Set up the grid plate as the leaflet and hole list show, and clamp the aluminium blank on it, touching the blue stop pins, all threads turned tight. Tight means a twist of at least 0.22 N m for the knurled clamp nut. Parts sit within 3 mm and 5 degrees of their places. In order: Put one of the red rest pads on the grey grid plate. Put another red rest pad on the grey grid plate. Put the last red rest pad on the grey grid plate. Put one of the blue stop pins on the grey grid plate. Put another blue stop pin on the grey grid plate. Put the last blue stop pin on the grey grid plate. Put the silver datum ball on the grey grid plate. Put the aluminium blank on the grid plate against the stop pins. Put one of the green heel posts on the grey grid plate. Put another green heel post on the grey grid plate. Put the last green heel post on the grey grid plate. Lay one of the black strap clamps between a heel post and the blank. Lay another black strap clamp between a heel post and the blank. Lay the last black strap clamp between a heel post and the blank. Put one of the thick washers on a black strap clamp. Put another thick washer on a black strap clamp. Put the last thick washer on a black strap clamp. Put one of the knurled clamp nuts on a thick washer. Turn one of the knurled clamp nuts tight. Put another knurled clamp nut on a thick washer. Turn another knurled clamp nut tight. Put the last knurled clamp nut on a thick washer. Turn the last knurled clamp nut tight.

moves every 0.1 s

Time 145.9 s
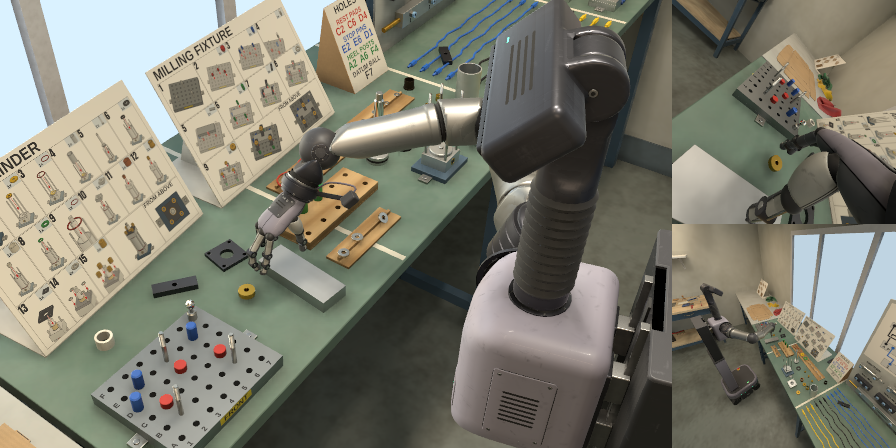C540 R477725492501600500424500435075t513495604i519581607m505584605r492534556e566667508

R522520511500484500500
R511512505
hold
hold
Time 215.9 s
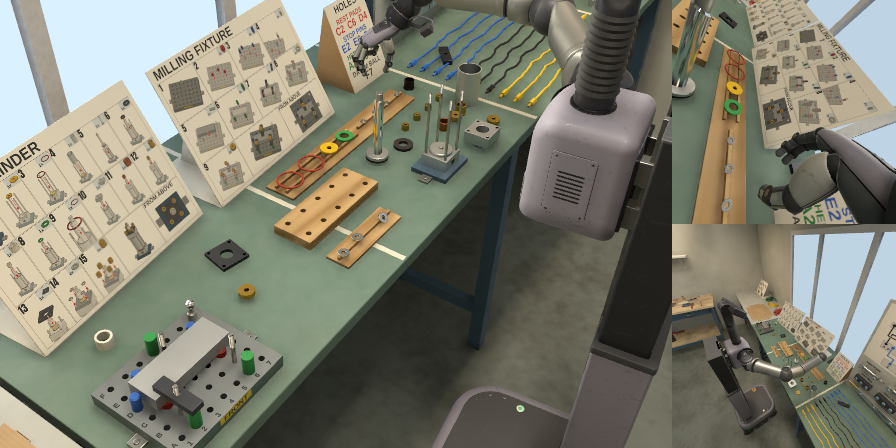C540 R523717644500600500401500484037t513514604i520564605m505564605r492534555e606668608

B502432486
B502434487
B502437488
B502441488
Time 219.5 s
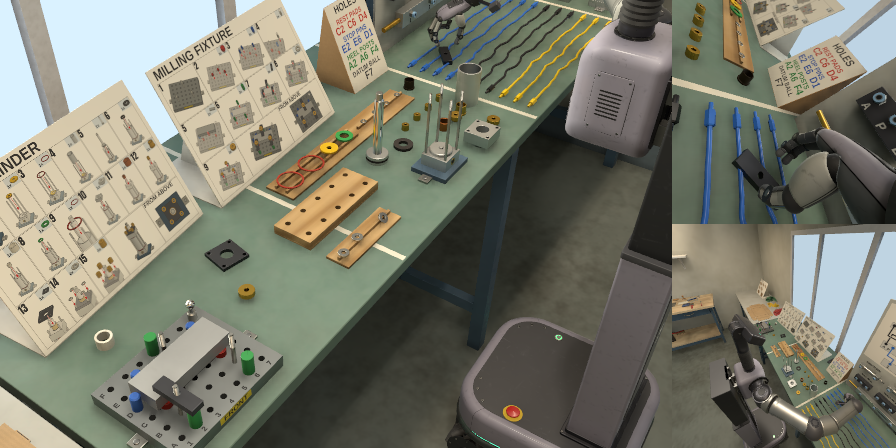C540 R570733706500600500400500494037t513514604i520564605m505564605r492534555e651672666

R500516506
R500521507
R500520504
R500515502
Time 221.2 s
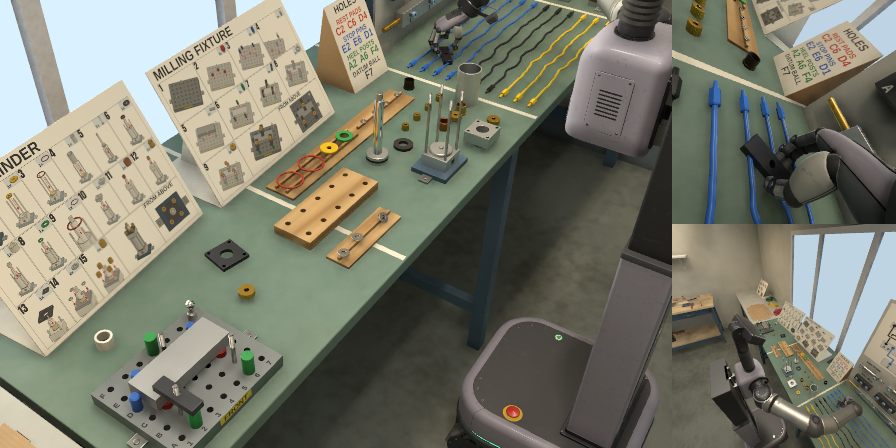C540 R570741708500600500400500494018t513525603i520555605m505555604r491534553e647676666

Rr500500498
Rr500500498
Rr500500498
Rt503527489i497486495m500486494r500500498
Rt503525490i497487496m501487495r500501498
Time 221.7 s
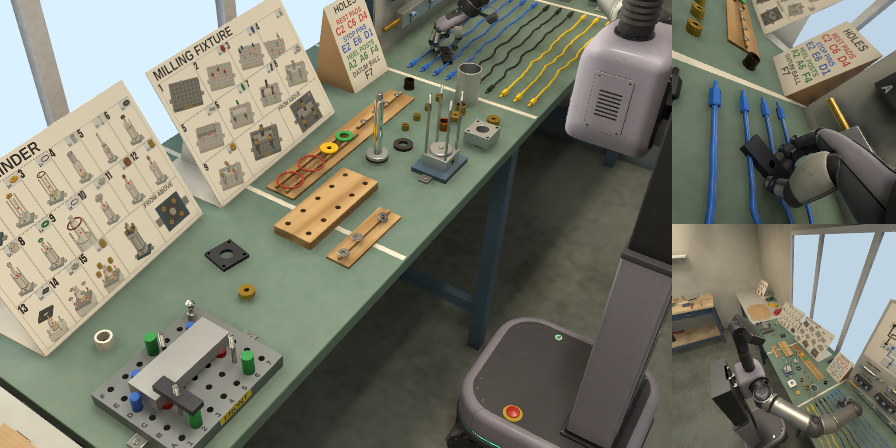C540 R570741708500600500400500494018t513524604i520555605m504555605r491534550e647676666

R499497498t502523491i498488496m501489495r500501498
R497493496t502521492
R492485491500499501500t502520493i499489497m499490496r500501498
R484475482
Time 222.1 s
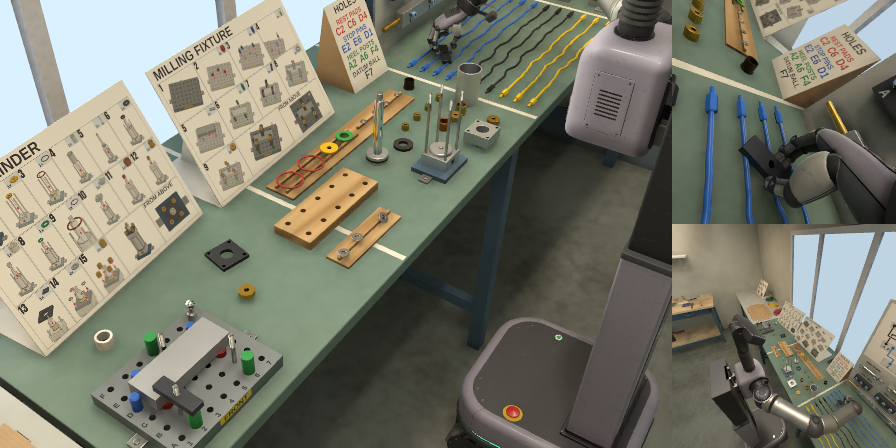C540 R568739707500600500400500493018t513524604i520555605m505555605r491535548e647675666

R475466472500498500500r500501499
R465460463500498500500t502520493e494484500
R459460456500497500500e489483499
R454463452500497500500t502522492i499489496r500501500e481486499
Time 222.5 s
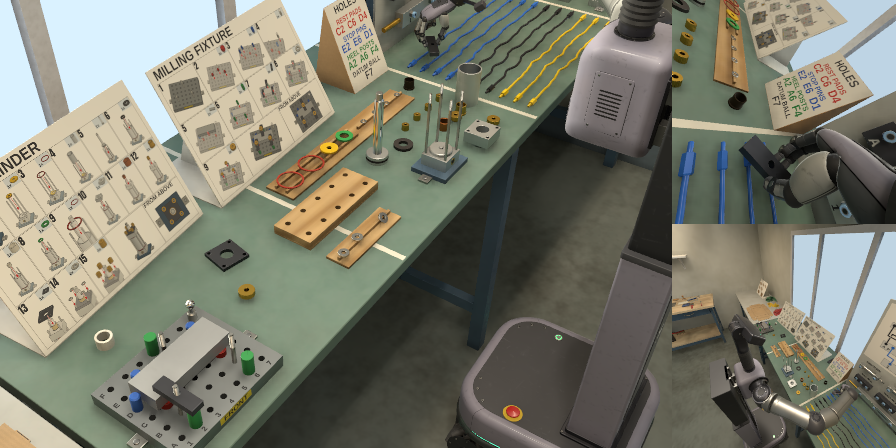C540 R557727695500600500400500491018t513524604i519555605m505555605r491536547e646670666

R452467449500497500500e477484497
R451470447500497500500t502523491i499488495m500489495
R450472447500497500500t502524491i498488496m500488495
R450473447500496501500i498487496
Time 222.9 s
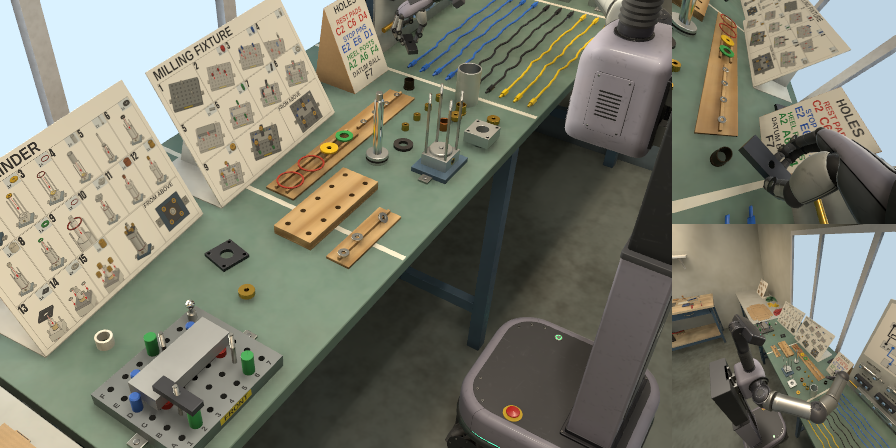C540 R541717678500600500401500487018t512524604i520555605m506555605r491536547e636665665

R449476446500496501500t503526490m499487495
R449480446t503526489e456488486
R450483446500497500500e455491483
R452486448500497500500t503525490e455493480
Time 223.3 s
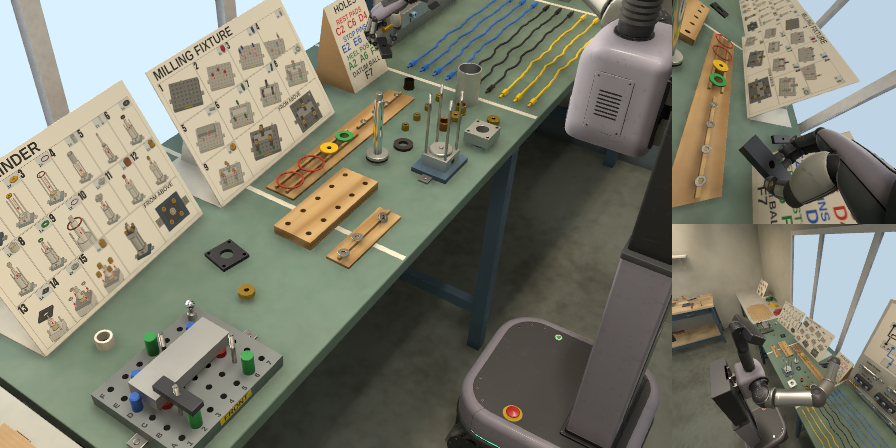C540 R524711660500600500401500483018t513524604i520555605m505555605r491536547e622660660

R459490455500497500500t502524491m500488495e460496480
R469493466
R481495478t502522492i499488496m500489495
Ri499489496
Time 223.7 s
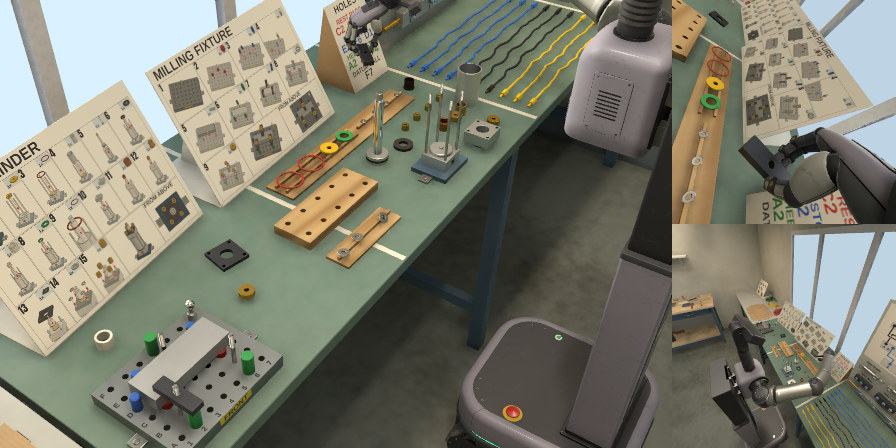C540 R514709649500600500402500481018t512524604i520555605m506555605r491536547e611659654

R497497495t502521493m499490496
Rt502520493i498490497
hold
hold
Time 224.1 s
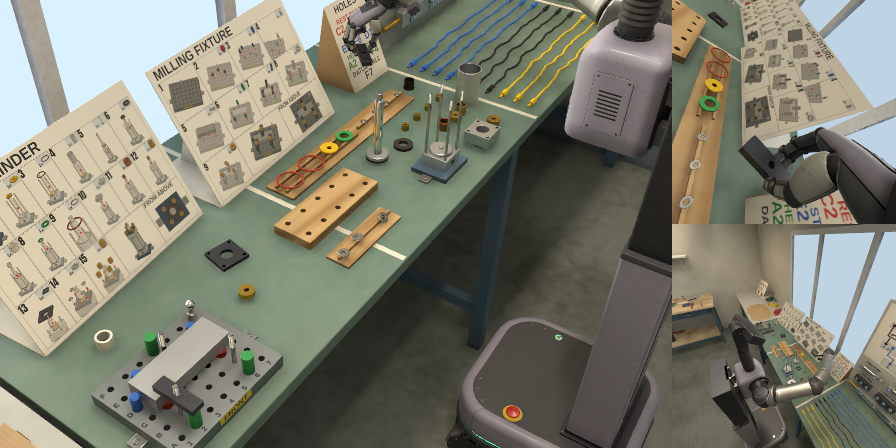C540 R513709649500600500402500481018t512524604i520555605m505555605r491536547e610658653

Rt502522492
Rt502523491i499488496m499489495
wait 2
Rt503524491 B500502503
B500509510
B500518522
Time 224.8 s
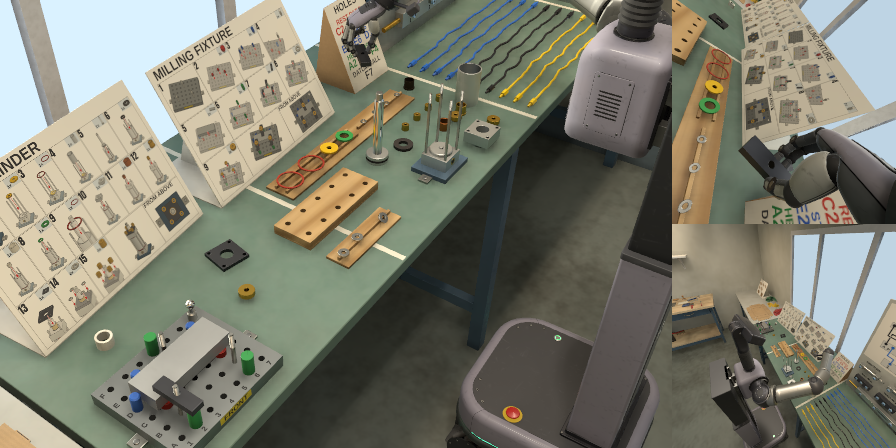C540 R512709647500600500402499480018t512524604i520555605m505555605r491536547e608658652

B500527534
B499536544
B498544553
B498550562
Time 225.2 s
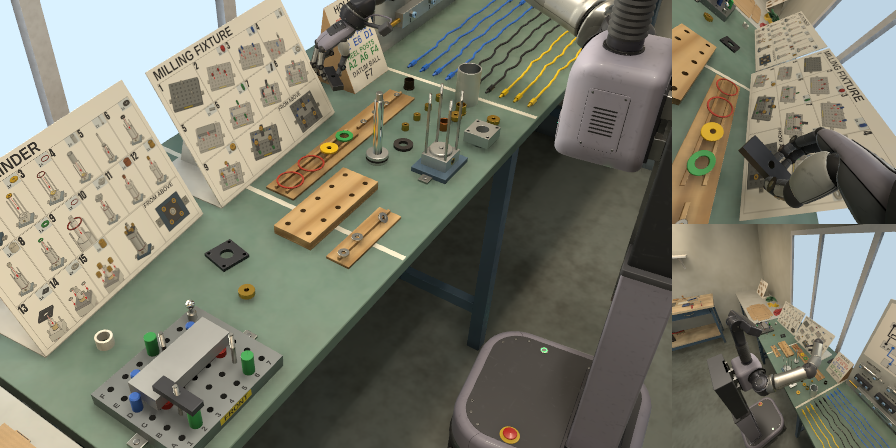C540 R493709617500600500405500468018t512524604i520555605m505555605r491536547e588658634

B497555569
B497559573
B497562576
Rt502523491 B496562578
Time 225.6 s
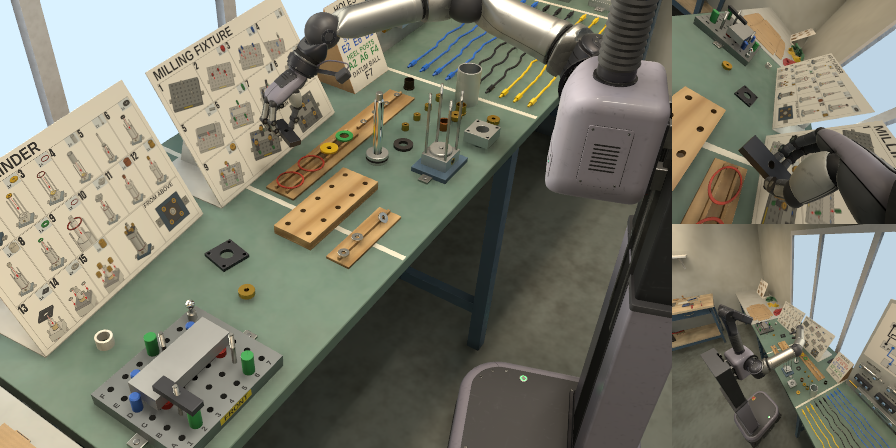C540 R470709561500600500415500448018t512524604i520555605m505555605r491536547e559658599

B496562578
B496560575
B497557571
B498552565
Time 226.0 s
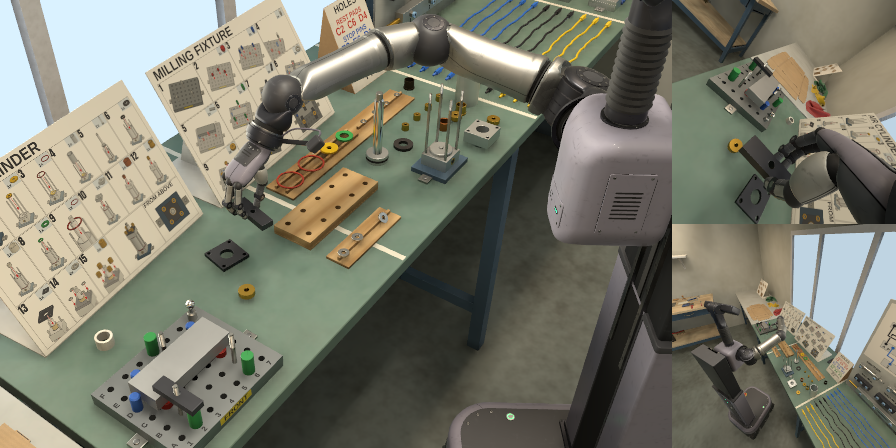C540 R461709498500600500429500430018t512524604i520555605m505555605r491536547e539658556

B498546558
B498539549
B499531539
B500523528
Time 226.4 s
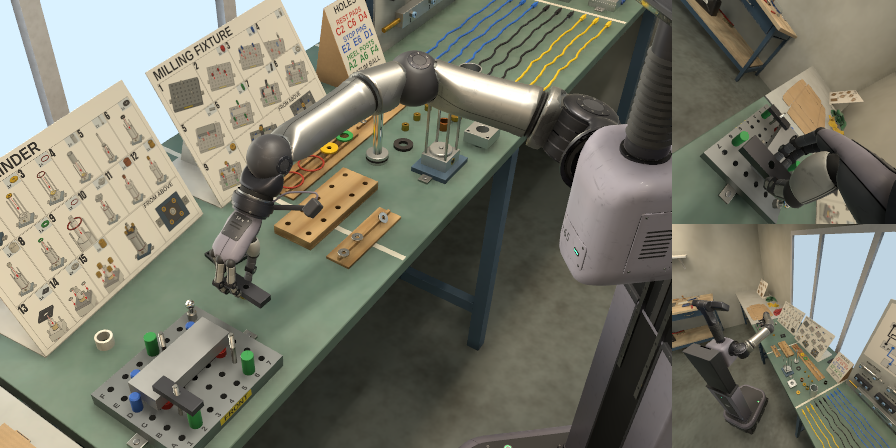C540 R463709456500600500440500420018t512524604i520555605m505555605r491536547e531658525

B500513517
hold
hold
B500500500
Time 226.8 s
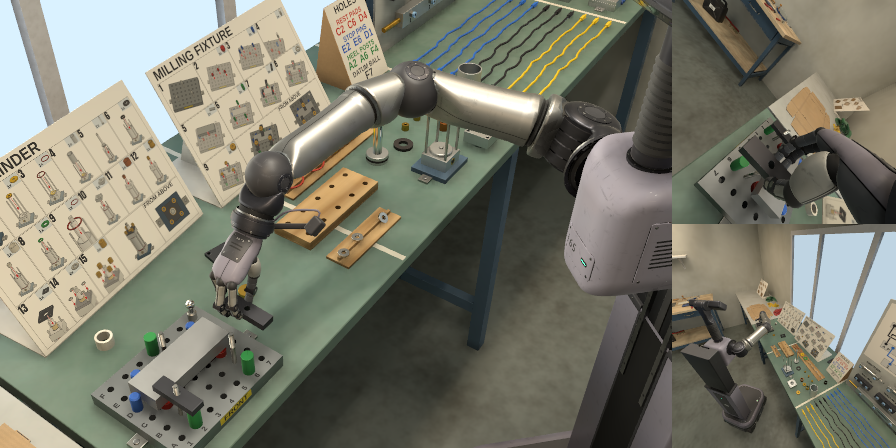C540 R464709449500600500443500418018t512524604i520555605m505555605r491536547e530658519

hold
hold
hold
hold
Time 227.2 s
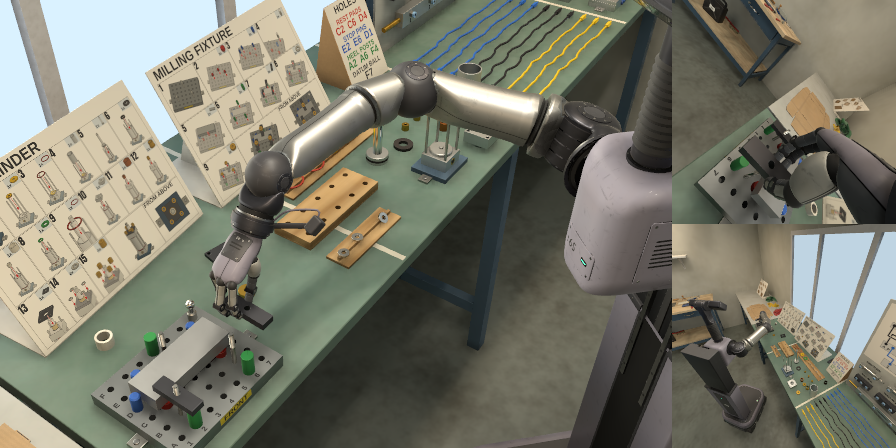C540 R464709448500600500443500418018t512524604i520555605m505555605r491536547e530658519

R501499500
R497502497
R492506495
R486512494
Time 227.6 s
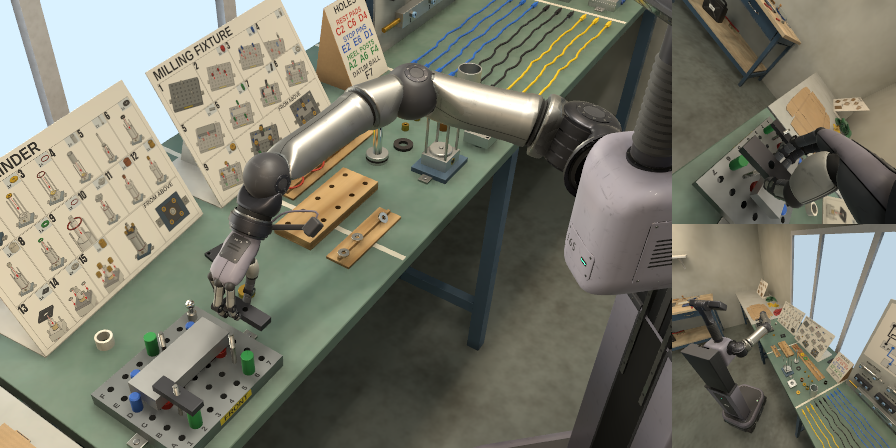C540 R462710448500600500443500418018t512524604i520555605m505555605r491536547e529659518

R484516493
R486516494
R491513495
R496507497
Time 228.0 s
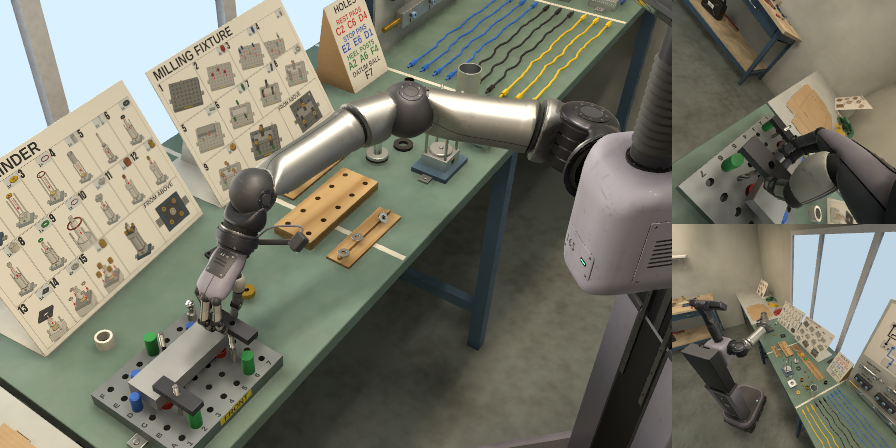C540 R457715446500600500443500418018t512524604i520555605m505555605r491536547e527664512

hold
hold
hold
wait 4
R501499500501501500500
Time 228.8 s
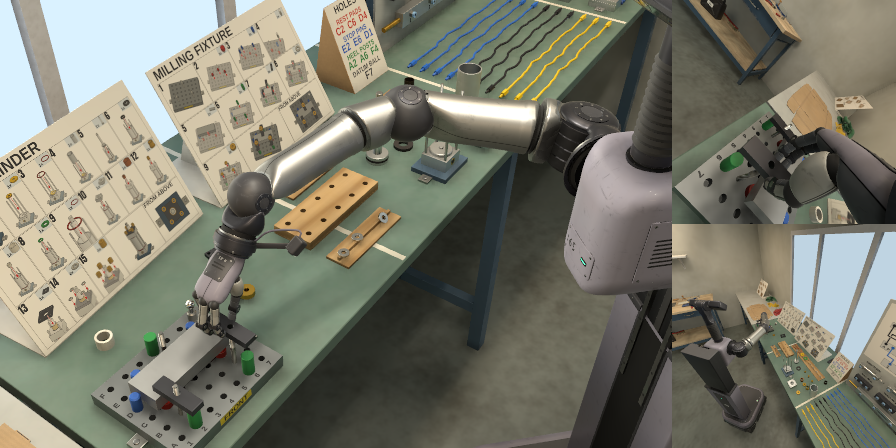C540 R457716446500600500443500418018t512524604i520555605m505555605r491536547e527665511

R501499501
R501500501500501500500
R501500501500501500500
R501501501
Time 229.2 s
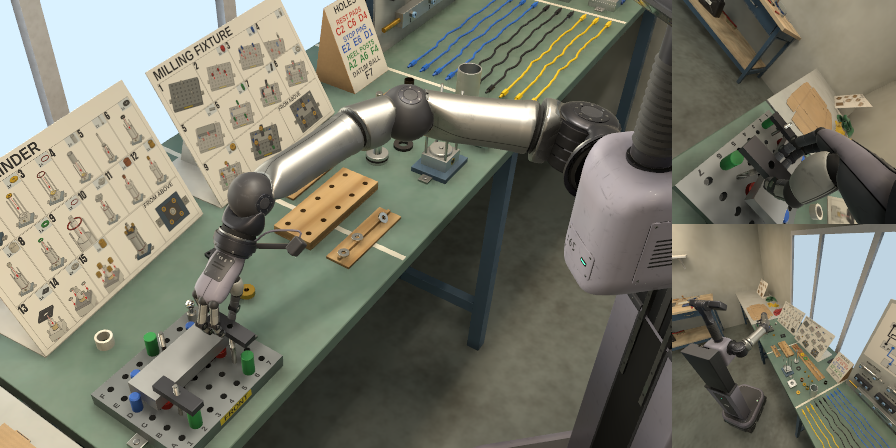C540 R457717446500600500442500419018t512524604i520555605m505555605r491536547e527664511

R502501500500501500500
R502502500
R502503500
R501504499
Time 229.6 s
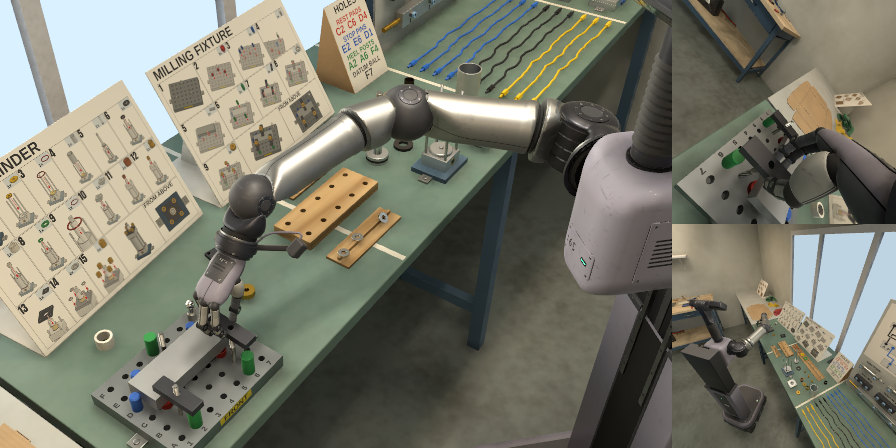C540 R457718447500600500441500419018t512524604i520555605m505555605r491536547e527665511

R501504499
R501503499
hold
hold
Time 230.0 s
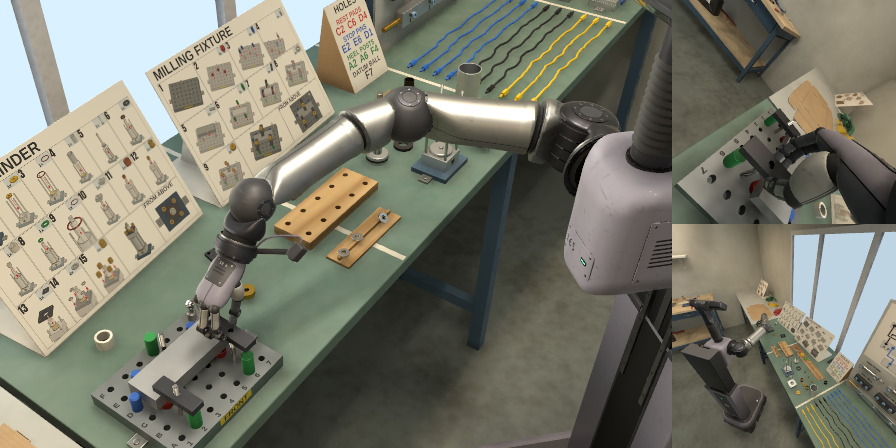C540 R457720447500600500441500419018t512524604i520555605m505555605r491536547e527665511

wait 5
R502500499
R502502499i498487495m500489496
R501506499
R501509499
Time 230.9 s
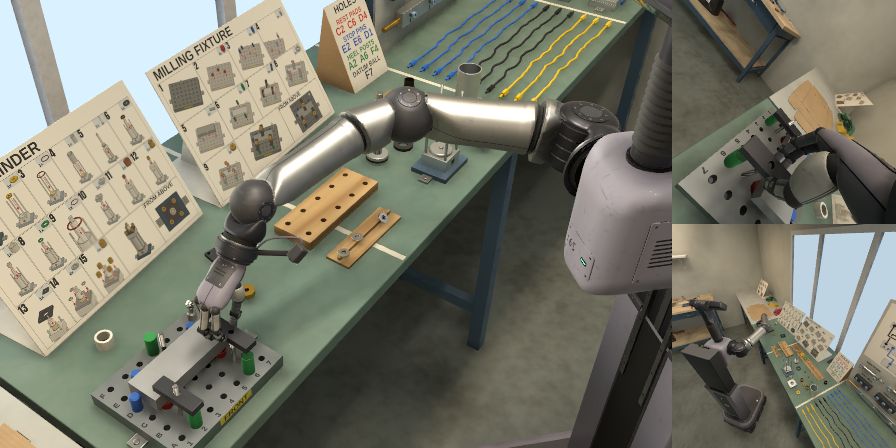C540 R457721446500600500441500419018t512524604i520555605m505555605r491536547e527666511

R501511499
R502511499
R501508500
R501505500t502518494i498490497m500491497
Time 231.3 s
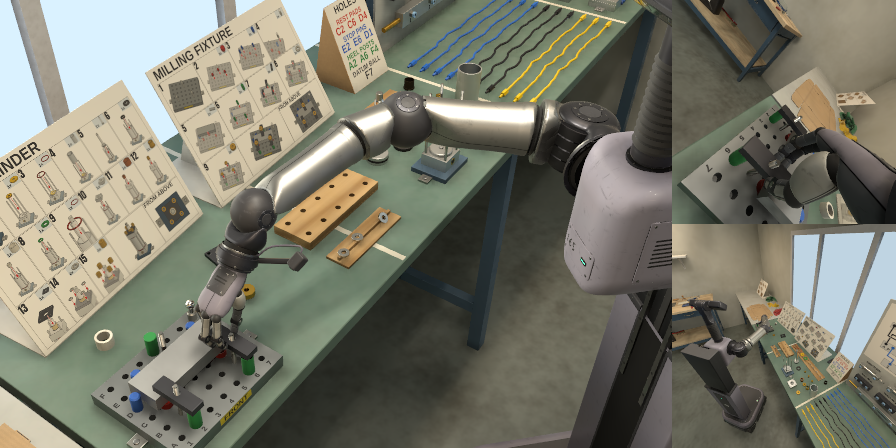C540 R457725446500600500441500419018t512524604i520555605m505555605r491536547e527668511

R501502500t501506498i499497499m500497499
Rt500499500i500501500m500501500
Rt500498500i501502500m500502500
Rt500497500i501503500m500503500
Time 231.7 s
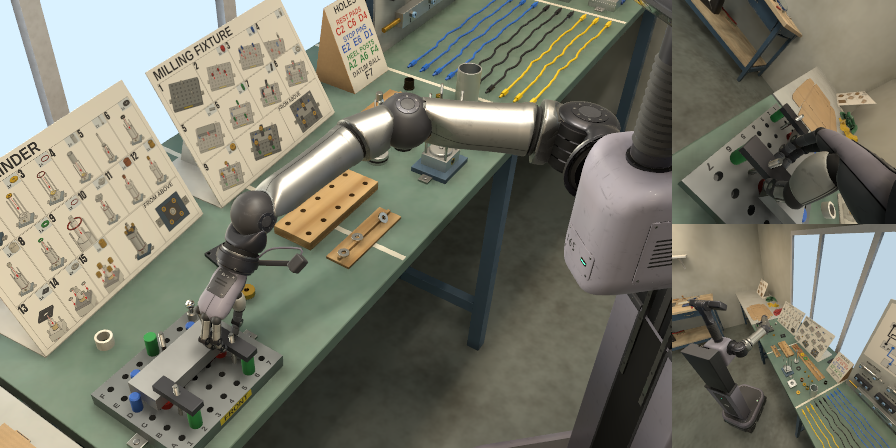C540 R457725446500600500441500419022t512522604i520557605m505557605r491536547e527668511

Rt500496500i500504500m500504500
Rt500493500i500508500m500507500r500499504
Ri500506500r500498505
Rr500498505
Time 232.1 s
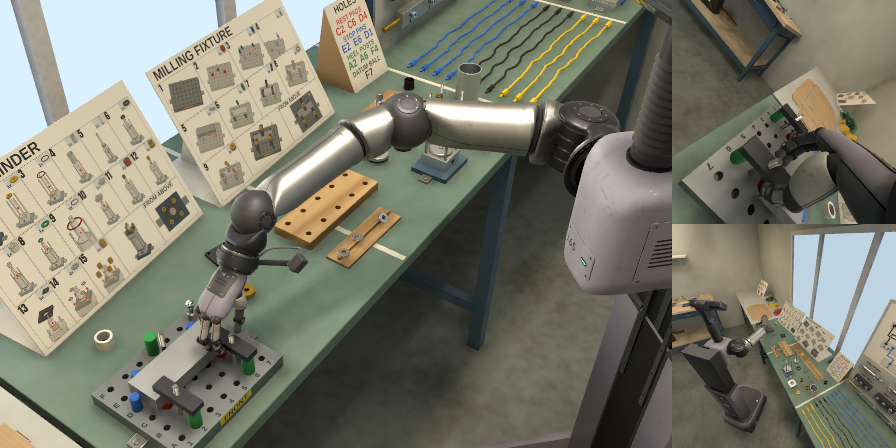C540 R457725446500600500441500419034t512516604i520563605m505563605r491535550e527668511

Rr500499505
Rm500501500r500499504
hold
hold
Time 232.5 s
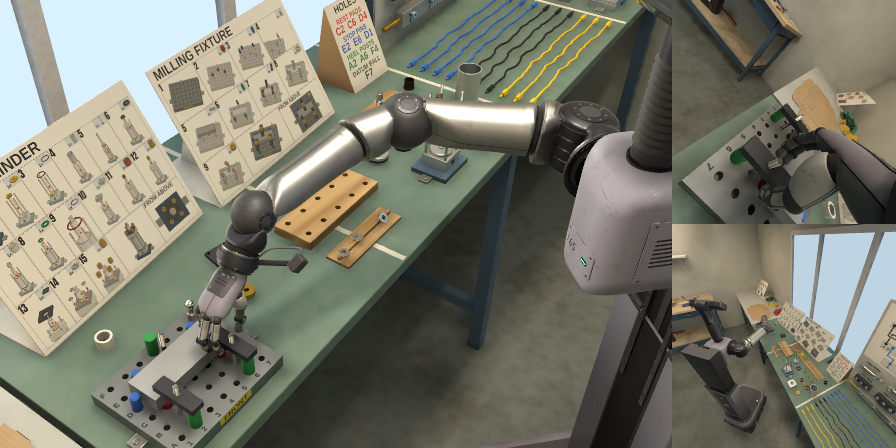C540 R457725446500600500441500419037t512514604i520564605m505565605r491534555e527668511

hold
R505493501500501500500t501491501i500509501m500508500
R509485505500503500500t501483501i500517501m500517500
R517471511500506500500t501479500i500520500m500524500e508475527
R525459517500508500500t500482498e513466536
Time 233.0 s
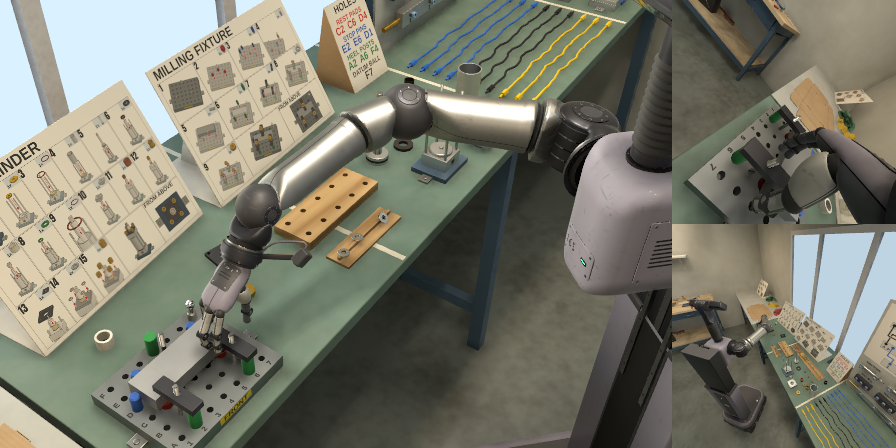C540 R460720449500600500438500422074t513496605i520583606m505584606r491534555e529661518

R533451523500511500500t500490498i500509498e519459542
R539448526500513500500e525457544
R541450528500514500500
R540455527500513500500
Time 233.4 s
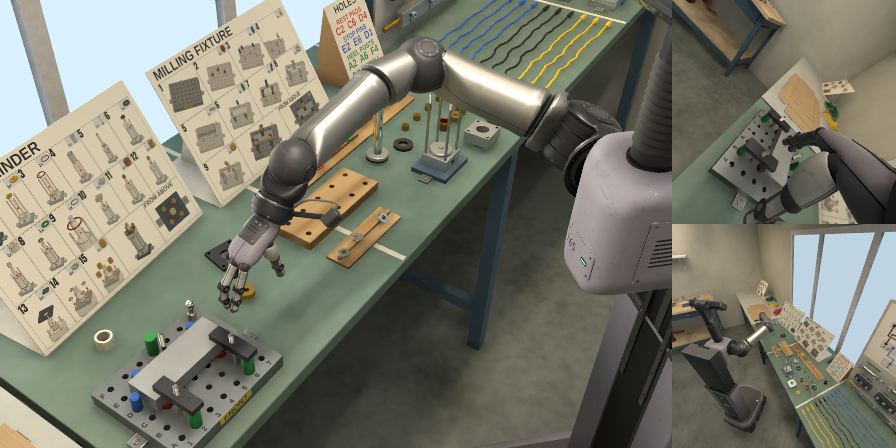C540 R470705456499600500429500430080t513490603i520589604m505590605r491534555e535650529

R533466522500511499500
R524477515500508499500
R514487508
hold
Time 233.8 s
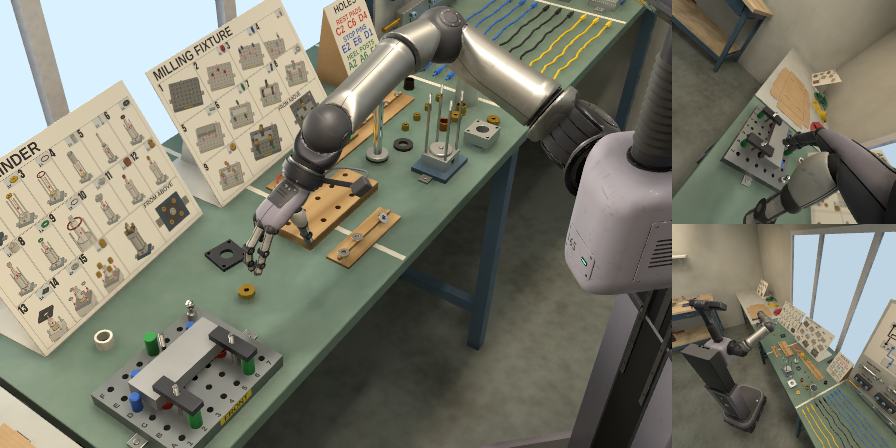C540 R479696463500600500422500438080t513490603i520589604m505590605r491534555e542644537

hold
hold
hold
hold
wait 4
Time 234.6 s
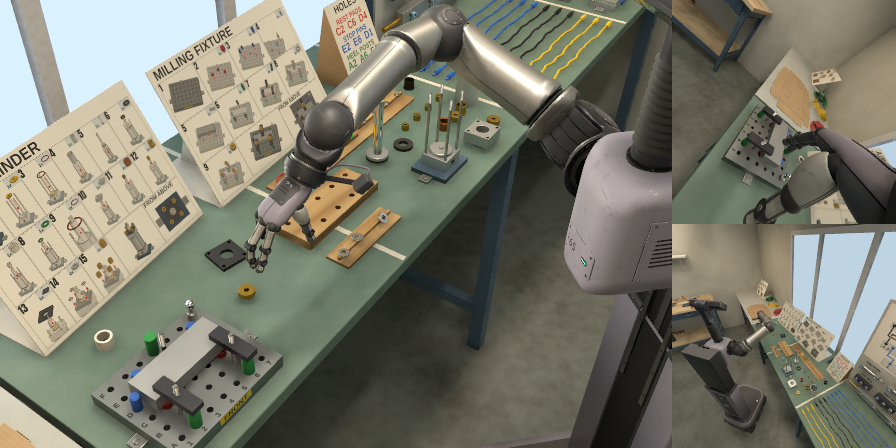C540 R479695463500600500421500438080t513490603i520589604m505590605r491534555e542643538

B501498496
B504492488
B508485476
B511477465
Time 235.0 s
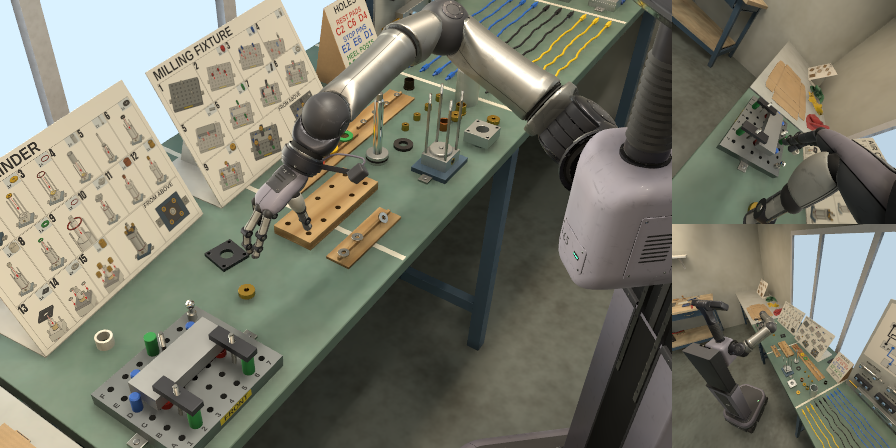C540 R477695474500600500418500442080t513490603i520589604m505590605r491534555e543643543

R499501502500500500500 B514470454
B517465445
B519460438
R501499500 B520456432
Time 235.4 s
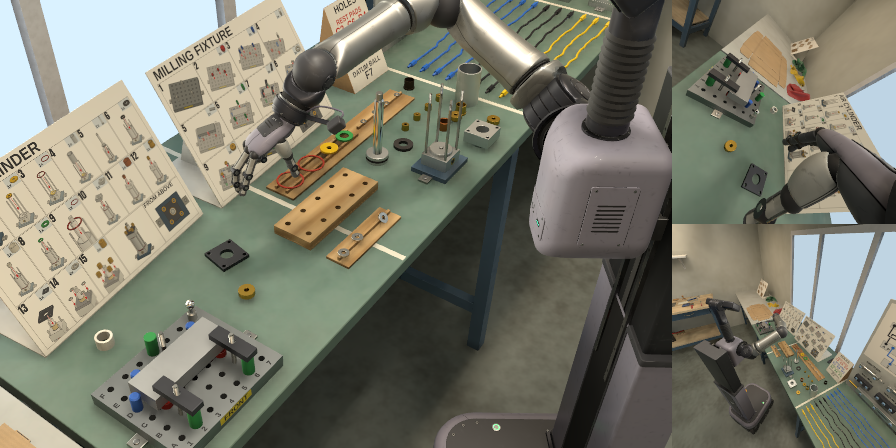C540 R469696513500600500410500457080t513490603i520589604m505590605r491534555e546643568

B521452426
B522450423
B523450422
B522450423
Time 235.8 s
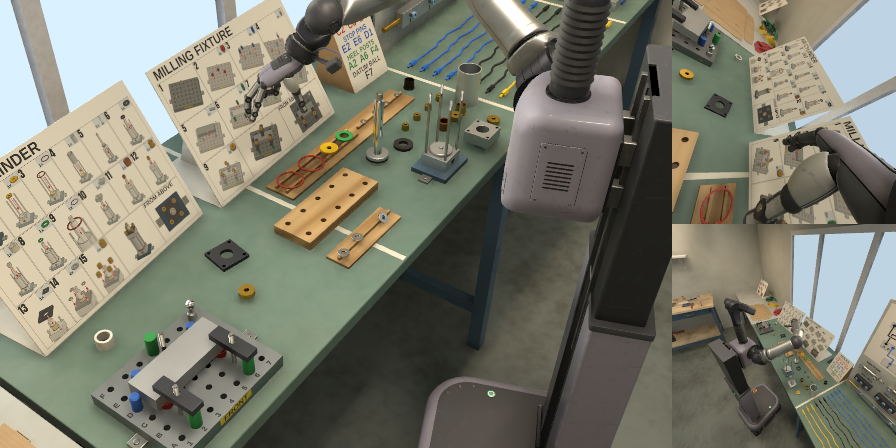C540 R472696568500600500402500479080t513490603i520589604m505590605r491534555e559643603

B521451425
B520454429
B519458434
B518463441
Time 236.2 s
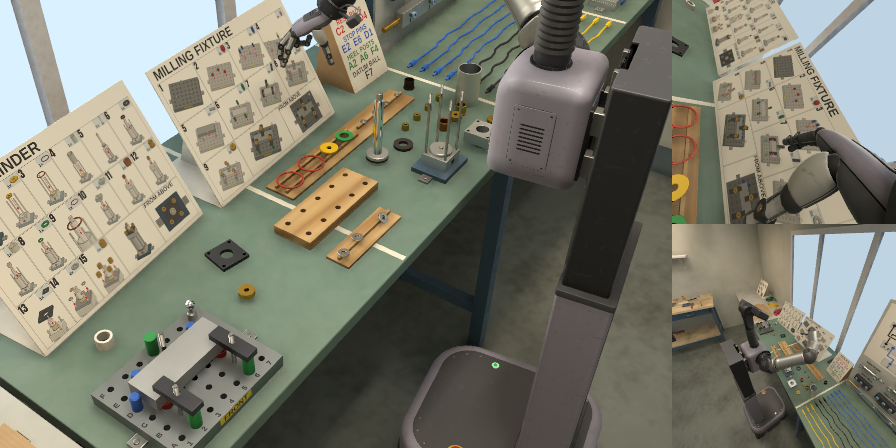C540 R485696616500600500400500500080t513490603i520589604m505590605r491534555e578643632

B515468450
B512474460
B509481470
B506489481
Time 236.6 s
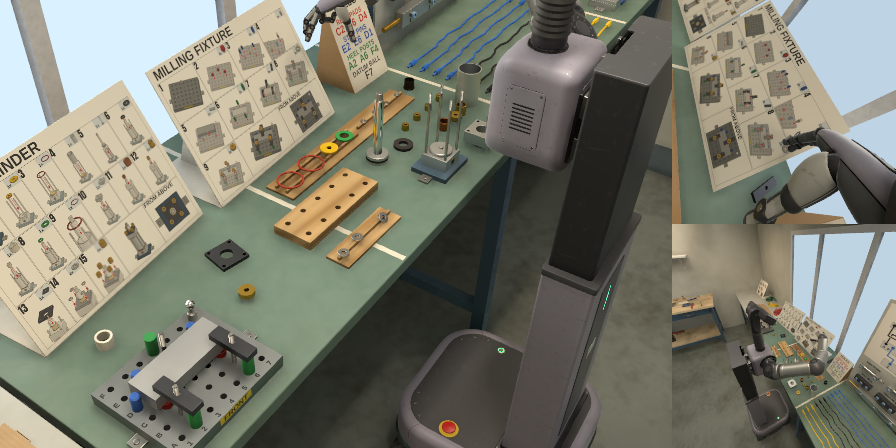C540 R496696639500600500401500512080t513490603i520589604m505590605r491534555e592643646

hold
hold
hold
hold
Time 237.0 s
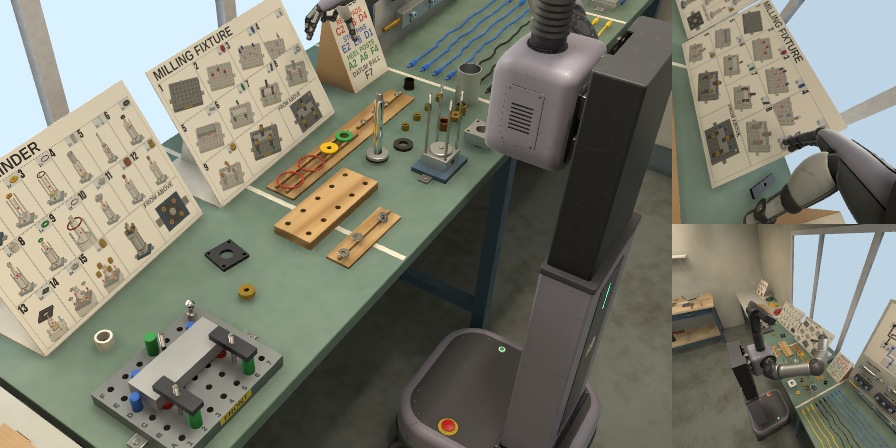C540 R496695639500600500401500512080t513490603i520589604m505590605r491534555e593643648

hold
hold
hold
hold
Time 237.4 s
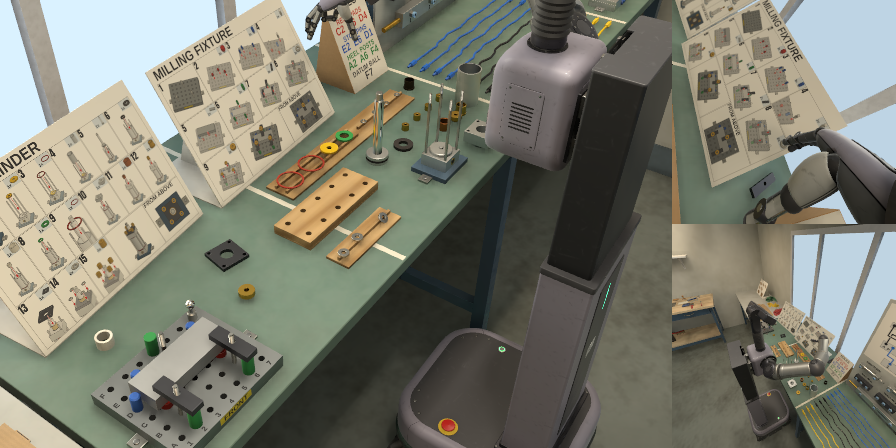C540 R496695640500600500401500512080t513490603i520589604m505590605r491534555e593643648

hold
hold
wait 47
R496493504500502500500
R492485510500505500500
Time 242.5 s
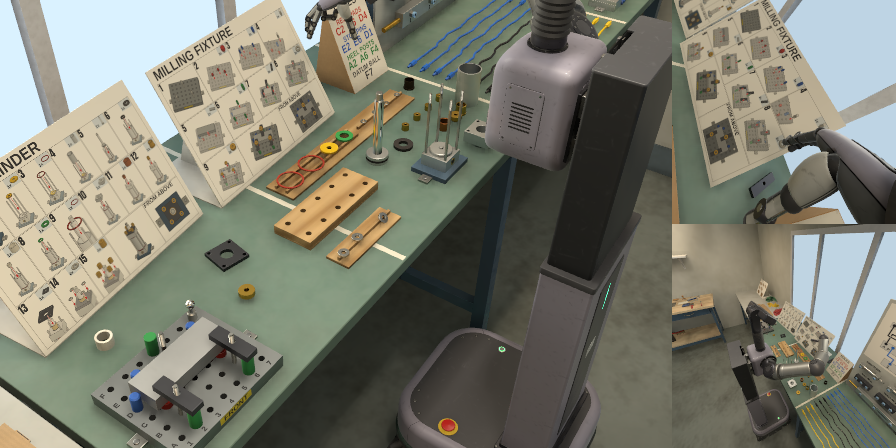C540 R496695641500600500401500513080t513490603i520589604m505590605r491534555e593643648

R484475520500510500500
R479473529500515500500
R475487533500517500500
R475510534500517500500
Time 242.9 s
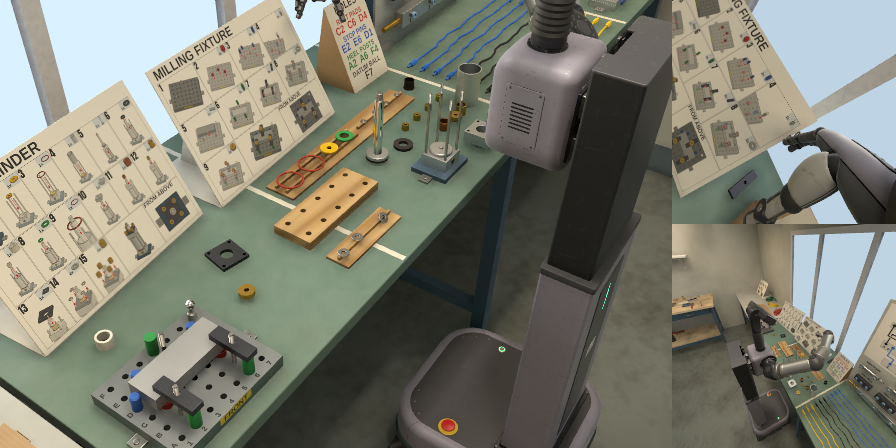C540 R489688650500600499404501529080t513490603i520589604m505590605r491534555e587641645

R477537532501515500500e472517497
R479555529501514501500e472525500
R482564525501512500500
R485562521501510501500
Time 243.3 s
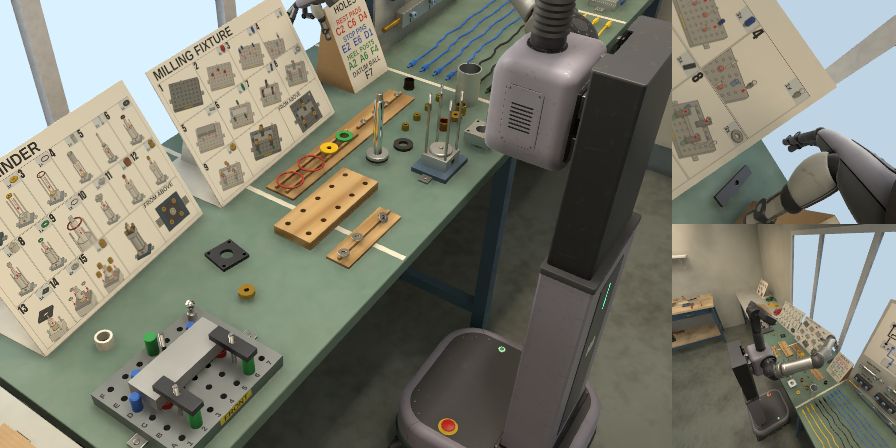C540 R482706660501600500410501543080t513490603i520589604m505590605r491534555e578647644

R489549514501507500500
R494534508500505501500
R497518503
hold
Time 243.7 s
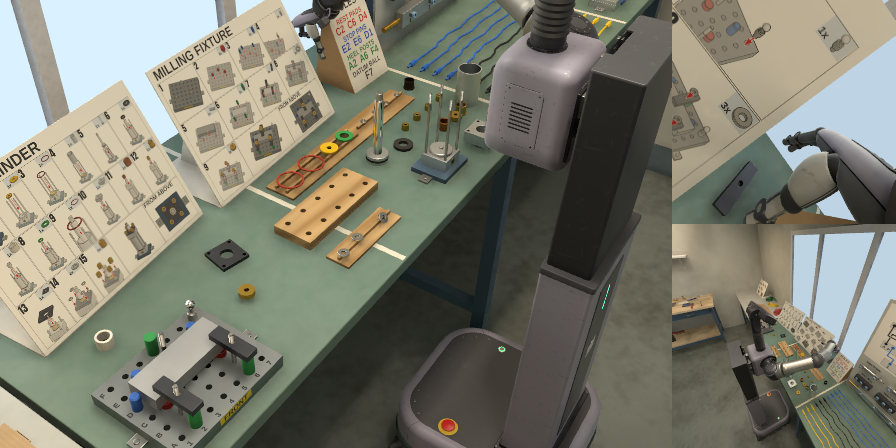C540 R479717663500600500413500548080t513490603i520589604m505590605r491534555e572653643

hold
hold
hold
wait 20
R501503499503500498500
